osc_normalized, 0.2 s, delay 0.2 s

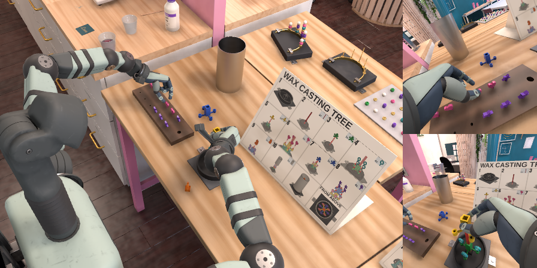R 540 155 177, 2 79 -62, 100 -1 1, 5, tips 13 27 104, 13 52 105, 6 38 52, -9 36 47. L 536 460 65, 4 -44 -90, -100 -6 -1, 6, tips 12 -26 104, 13 -53 105, 5 -37 62, -8 -33 55. Base. Camera 65 -477 1093, 36 54 -76, 84 -54 1

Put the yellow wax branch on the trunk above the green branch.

[-0.006, 0.000, -0.160, 0.000, 0.000, 0.000, 1.00, 0.000, 0.000, 0.000, 0.000, 0.000, 0.000, 0.000, 0.000, 0.000, 0.000, 0.000, 0.000, 0.000, 0.000, 0.000, 0.000, 0.000, 0.000, 0.85, 0.000, 0.000, 0.000, 0.000, 0.000, 0.000, 0.000, 0.000, 0.000, 0.000, 0.000, 0.000, 0.000, 0.000, 0.000]
